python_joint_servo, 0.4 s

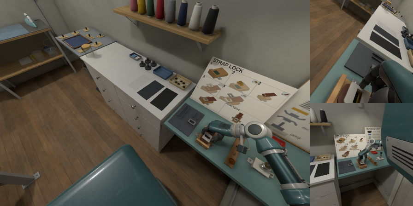R joints 51 27 -68 82 94 -65 -54, 479 47 44, -13 8 -99, -10 99 10, 23, tips 15 21 124, 15 72 125, 6 45 63, -10 42 56, -22 42 51. Torso joints 801. Base. Camera 104 53 655, 41 46 -79, 75 -66 0
arm.servo_j([0.889, 0.465, -1.180, 1.438, 1.633, -1.134, -0.942])
arm.gripper.move(0.023)
arm.move_thumb(0.015, 0.021, 0.124)
arm.move_index(0.015, 0.072, 0.125)
arm.move_middle(0.006, 0.045, 0.063)
arm.move_ring(-0.010, 0.042, 0.056)
arm.move_little(-0.022, 0.042, 0.051)
torso.move(0.801)
base.move(0.000, 0.000, 0.000)

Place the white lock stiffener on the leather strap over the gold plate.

arm.servo_j([0.897, 0.465, -1.204, 1.432, 1.631, -1.117, -0.932])
arm.gripper.move(0.007)
arm.move_thumb(0.017, 0.040, 0.119)
arm.move_index(0.017, 0.053, 0.120)
arm.move_middle(0.006, 0.044, 0.063)
arm.move_ring(-0.010, 0.042, 0.057)
arm.move_little(-0.021, 0.041, 0.051)
torso.move(0.802)
